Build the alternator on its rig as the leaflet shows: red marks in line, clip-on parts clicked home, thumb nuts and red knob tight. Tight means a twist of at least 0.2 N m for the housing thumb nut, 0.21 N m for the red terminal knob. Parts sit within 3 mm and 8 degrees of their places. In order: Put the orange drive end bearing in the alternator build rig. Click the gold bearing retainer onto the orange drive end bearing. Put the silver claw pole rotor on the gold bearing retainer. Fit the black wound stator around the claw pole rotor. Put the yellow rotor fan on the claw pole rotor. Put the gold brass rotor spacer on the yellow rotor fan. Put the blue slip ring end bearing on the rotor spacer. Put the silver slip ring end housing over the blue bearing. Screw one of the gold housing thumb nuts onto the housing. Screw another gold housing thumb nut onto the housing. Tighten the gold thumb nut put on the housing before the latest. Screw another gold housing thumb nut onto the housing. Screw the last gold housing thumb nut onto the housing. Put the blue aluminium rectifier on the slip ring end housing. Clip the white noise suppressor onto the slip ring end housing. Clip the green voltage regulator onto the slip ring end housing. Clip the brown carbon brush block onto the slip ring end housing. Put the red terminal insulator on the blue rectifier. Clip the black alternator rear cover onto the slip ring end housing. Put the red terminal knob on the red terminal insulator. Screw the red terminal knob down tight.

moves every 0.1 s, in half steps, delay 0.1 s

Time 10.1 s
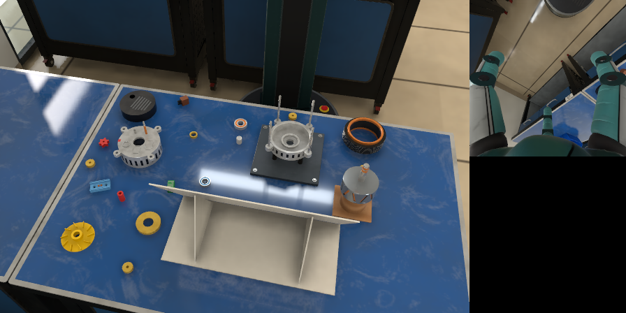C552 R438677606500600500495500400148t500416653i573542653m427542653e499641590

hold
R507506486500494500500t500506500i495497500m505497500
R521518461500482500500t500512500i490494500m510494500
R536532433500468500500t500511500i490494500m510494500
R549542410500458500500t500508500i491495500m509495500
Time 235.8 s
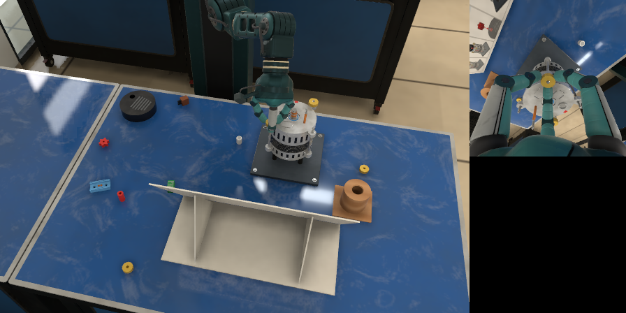C552 R521705437500600501507499600024t500479652i518510652m484509652e493671509

R498500499500542500500
R498500499501588498500
R500500500500612500500m510494495
R500500500502616501500
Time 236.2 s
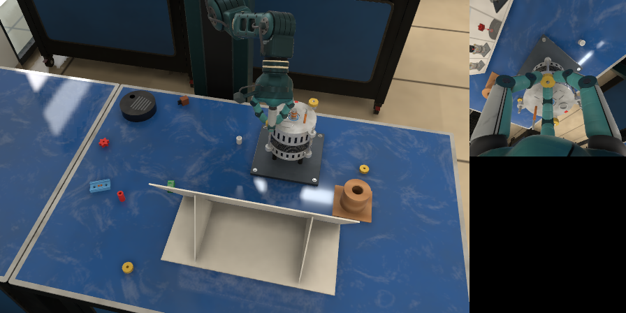C552 R521705437500600500519500598021t500481651i517510651m485509652e494671508

R500500500502614501500
R500498500499606502500t500504498i493496497m507496496
R500498500499568502500t500501499i498499499m502499499
R500498500500516500500t500499500i501500500m499500500
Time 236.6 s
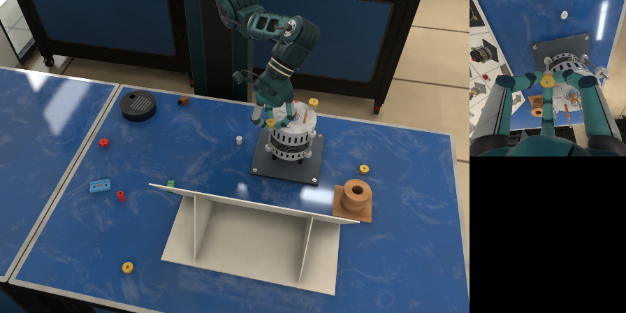C552 R521705437501600500580499561021t500481651i517510651m485509652e502664501

R499498502501456498500t500499500m499501500
R499500502500412500500
R499500502500390500500
R500500500500386500500t500499501
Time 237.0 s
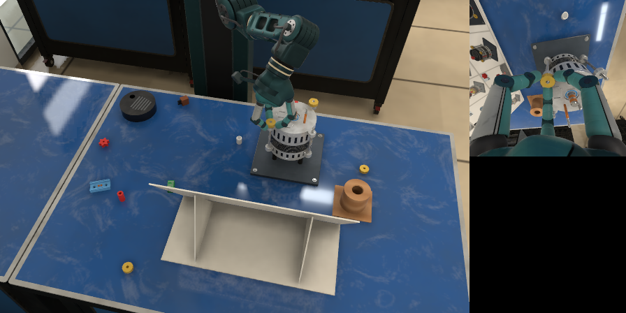C552 R521705437500600500572500570024t500479651i518510652m483510652e500666503

R498500499500386500500t500502499i495497498m505497498
R498500499498392499500t500506498i491495496m509495496
R498500499498432499500t500507497i490494495m510494495
R498500499498484499500
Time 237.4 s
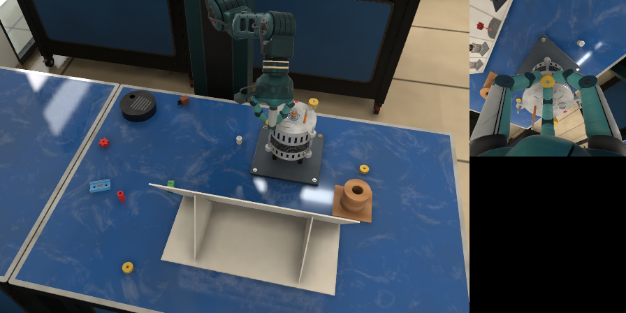C552 R521705437499600501498499600022t500480651i517510651m485509651e493671509

R499500497498544499500i491495496
R501500498500588500500
R501500498500610500500
R501500498500614500500
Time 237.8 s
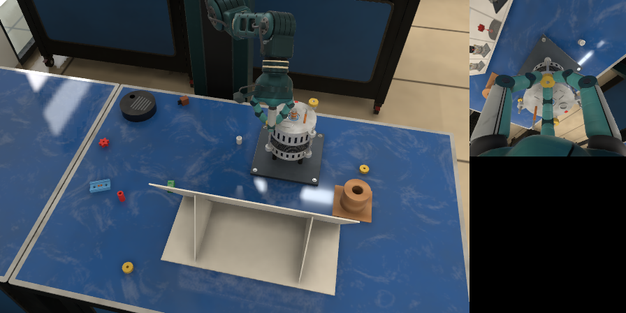C552 R521705437500600500519500598021t500481651i516509651m485509651e494671508

R498500499500616500500
R498500499500608500500t500504499i493496497m507496497
R500498500501568503500t500501499i498499499m502499499
R500498500501518503500t500499500i501500500m499500500
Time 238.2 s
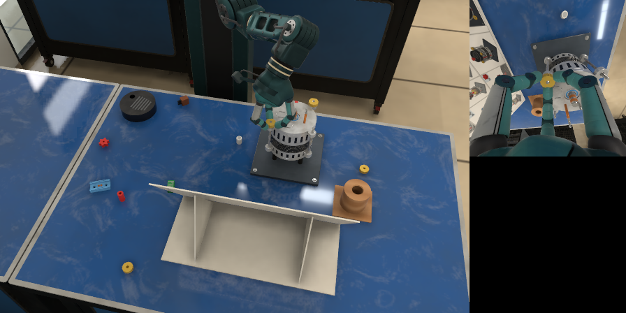C552 R521705437501600500579499561021t500480651i516510651m485509651e502664501

R500500500502458501500
R499500502501410498500
R499500502500388500500
R497500501500386500500t500499501
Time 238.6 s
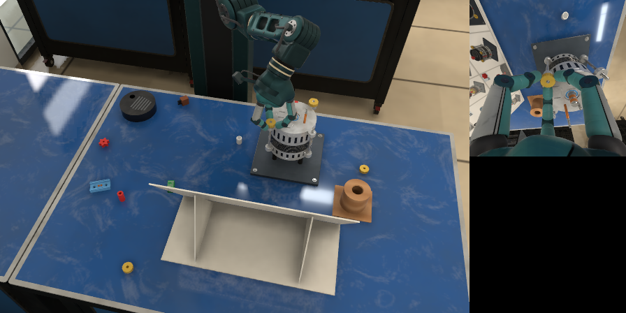C552 R521705437500600500571500570024t500479651i518511652m484509652e500666503

R498500499500386500500t500502499i496497498m504498498
R498500499498394499500t500505498i492495496m508495496
R498500499498432499500t500507498i490494496m510494496
R498500499498484499500t500505498m509495496
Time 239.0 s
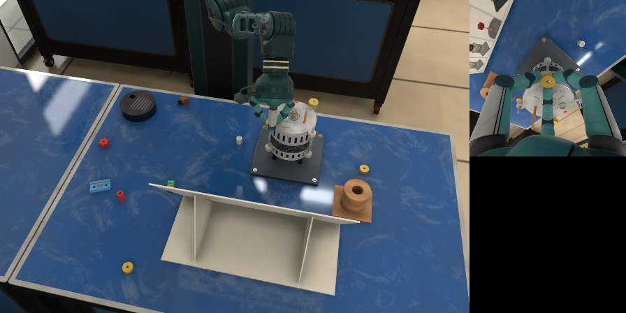C552 R521705437499600500498500600022t500480651i517510651m484509651e493671509

R498500499501544498500
R500500500501590498500
R501500498500610500500
R500500500499614502500
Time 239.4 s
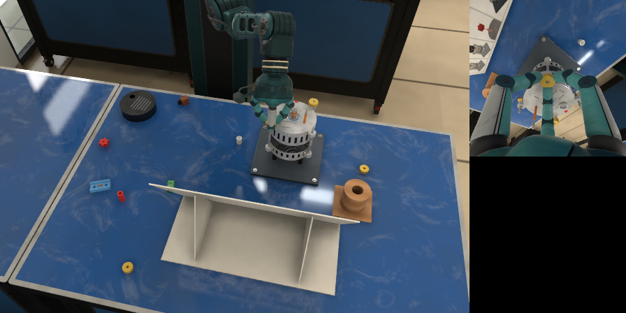C552 R521705437500600500509500600021t500481651i516510651m485509651e494671508

R500500500502614501500
R500500500502608501500
R498500499499568502500
R500500500499526502500
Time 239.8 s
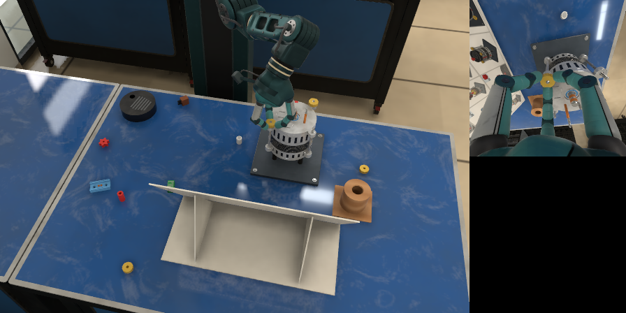C552 R521705437501600500579499561021t500480651i516509651m485509651e502664501

hold
hold
Rt500503499i494496497m507496497
R500500500500490500500t500501500i498499499m502499499
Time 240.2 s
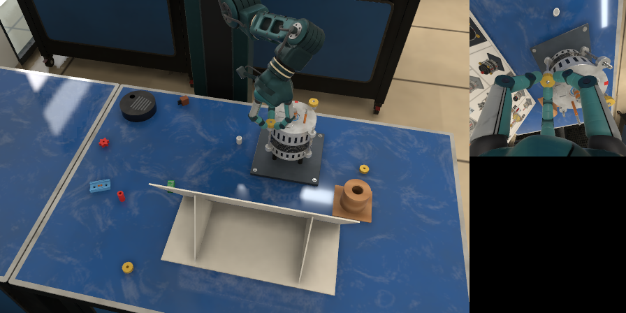C552 R521705437500600499590500543021t500481651i516510651m485509651e503662499

R500500500500452500500t500499500i501500500m499500500
R499500502501412498500
R497500501500392500500
R497500501500386500500t500499501
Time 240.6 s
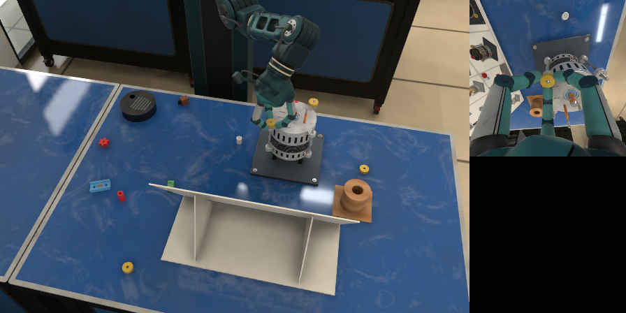C552 R521705437500600500571499570024t500479651i518510652m484509652e500666503

R498500499500386500500t500502500i495497498m504497498
R500500500498394499500t500505498i491495496m509495496
R498500499498434499500t500507497i490494495m510494495
R498500499498482499500m509495496
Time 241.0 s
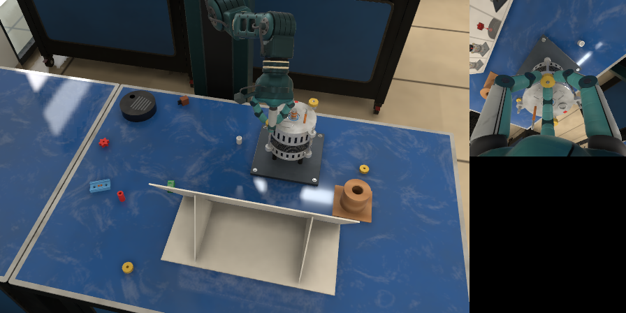C552 R521705437499600501507499600023t500479651i517510652m484509651e493671509

R499498497500542500500t500505498i491495496
R499500497501590498500
R501500498500612500500
R500498500500616500500
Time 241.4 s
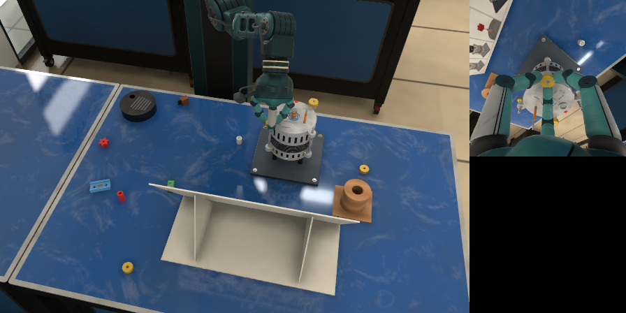C552 R521705437500600501519499598021t500481651i517510651m485509651e494670508

R498500499499616502500
R498500499499606502500t500504499i493496497m506496497
R500498500501566503500t500501500i498499499m502499499
R500498500502518501500t500499500i501500500m499500500
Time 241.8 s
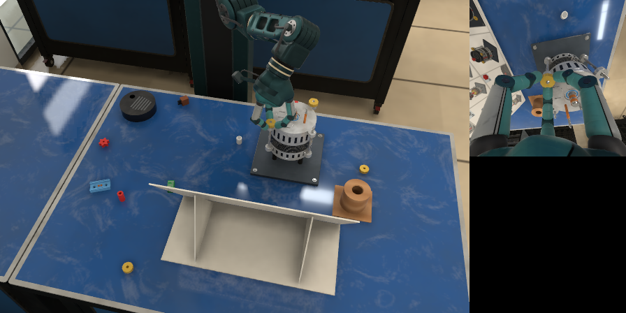C552 R521705437500600500580500561021t500480651i517510651m485509651e502664501

R500500500501458498500
R499500502501410498500
R499500502500390500500
R497500501499386502500t500499500
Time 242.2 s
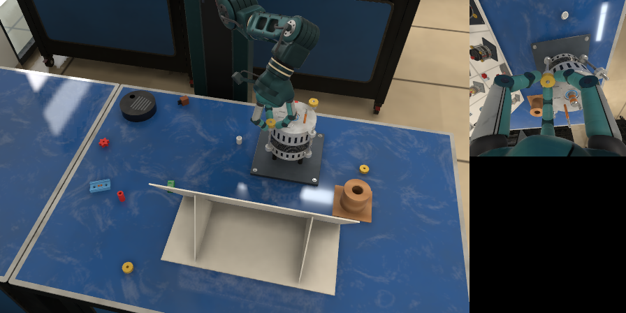C552 R521705437501600501571499570024t500479651i518510652m484509651e500666503

R498500499498386499500t500502499i495497498m504498498
R498500499498394499500t500506498i491495496m508495496
R498500499498434499500t500507498i490494496m510494496
R498500499498482499500m509495496
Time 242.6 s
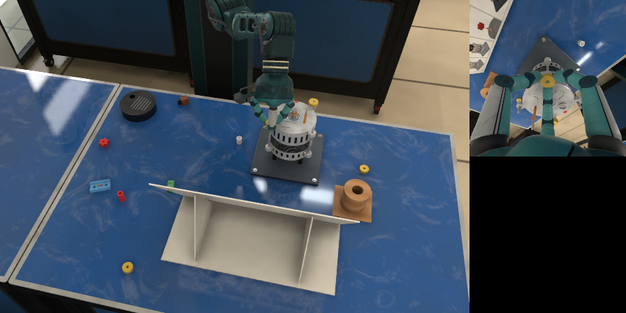C552 R521705437499600500498500600022t500480651i517510651m484509651e493671509

R500500500501542498500
R501500498501590498500
R501500498500610500500
R500500500499614502500
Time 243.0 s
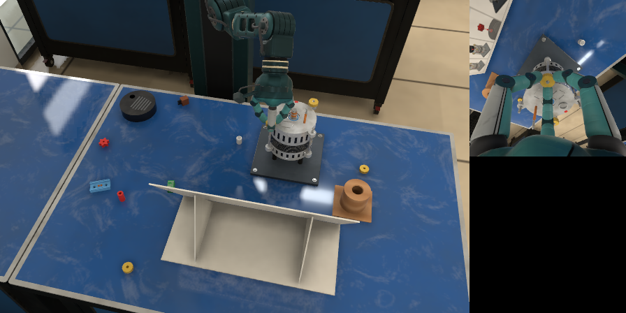C552 R521705437501600500519499598021t500481651i517510652m485509651e494671508

R500500500502616501500
R500500500502608501500t500504498i493496497m507496497
R498500499499566502500t500501499i498499499m502499499
R500498500499516502500t500499500i501500500m499500500
